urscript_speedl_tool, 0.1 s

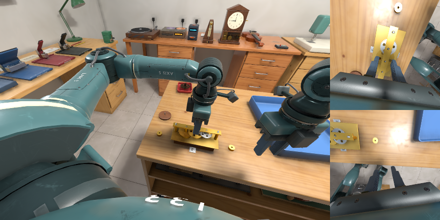R 273 318 196, 0 100 -1, 100 0 4, 34. L 114 366 320, 0 100 -1, -24 -1 -97, 34. Base. Head 38 42. Camera 446, 0 67 75, 100 0 0

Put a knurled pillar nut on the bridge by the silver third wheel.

speedl(in_tool([0.080, -0.016, -0.001, 0.00, 0.00, 0.00]), a=5) # right
rq_move(176) # right
speedl(in_tool([0.000, 0.000, -0.070, 0.00, -0.01, -0.26]), a=5) # left
rq_move(177) # left
set_base([0.000, 0.000, 0.00])
set_head([0.00, 0.00])
